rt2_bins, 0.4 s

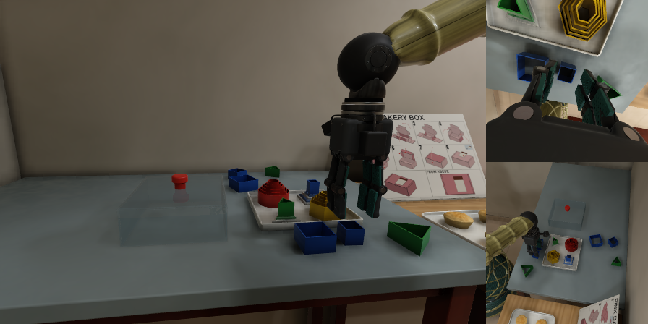R 534 -246 70, 0 -1 -100, -35 -94 1, 45. Camera 234 107 233, 88 -42 -21, -42 -91 1

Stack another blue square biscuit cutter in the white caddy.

0 126 128 124 127 128 128 152
